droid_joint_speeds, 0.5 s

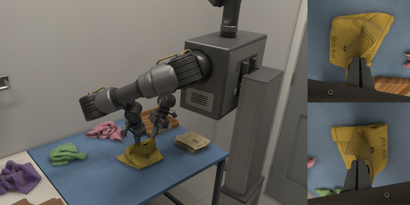R joints 63 11 -104 103 -60 -41 92, 404 -10 929, 20 23 -95, -97 21 -15, 2. L joints 60 27 -95 104 -57 -31 54, 423 92 929, 10 -28 -96, 97 -17 15, 2. Torso joints 945. Base. Camera -455 1086 1755, 56 -71 -41, -77 -63 4

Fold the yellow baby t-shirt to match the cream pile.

[0.18, -0.26, -0.20, 0.42, -0.39, -0.17, 0.89, 1.00, 0.05, 0.09, -0.07, 0.55, -0.17, -0.29, 0.46, 0.99, -0.002, 0.000, 0.000, 0.000]
